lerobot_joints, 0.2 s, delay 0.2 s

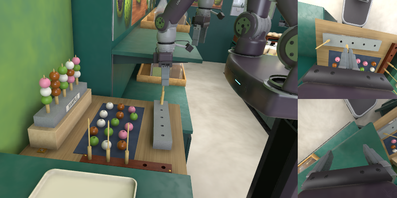R joints 54 1 13 129 0 37 -28, 219 -405 259, 0 0 -100, 43 90 0, 94. L joints -41 33 24 85 5 42 37, 367 -90 145, -10 1 -100, 0 100 1, 3. Torso joints 781. Base. Camera 393 740 450, 3 -91 -42, -99 -8 9
{"right_j1.pos": 53.8, "right_j2.pos": 1.2, "right_j3.pos": 12.7, "right_j4.pos": 129.1, "right_j5.pos": 0.3, "right_j6.pos": 36.8, "right_j7.pos": -28.4, "right_grip.pos": 100, "left_j1.pos": -40.5, "left_j2.pos": 33.4, "left_j3.pos": 24.1, "left_j4.pos": 85.2, "left_j5.pos": 4.8, "left_j6.pos": 42.0, "left_j7.pos": 36.7, "left_grip.pos": 3, "t1.pos": 780.5, "forward.pos": 0.0, "left.pos": 0.0, "turn_left.pos": 0.0}

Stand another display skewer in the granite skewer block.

{"right_j1.pos": 53.7, "right_j2.pos": 1.1, "right_j3.pos": 12.7, "right_j4.pos": 129.2, "right_j5.pos": 0.3, "right_j6.pos": 36.9, "right_j7.pos": -28.3, "right_grip.pos": 100, "left_j1.pos": -43.5, "left_j2.pos": 39.0, "left_j3.pos": 23.7, "left_j4.pos": 80.4, "left_j5.pos": 5.7, "left_j6.pos": 41.0, "left_j7.pos": 38.9, "left_grip.pos": 0, "t1.pos": 780.5, "forward.pos": 0.0, "left.pos": 0.0, "turn_left.pos": 0.0}
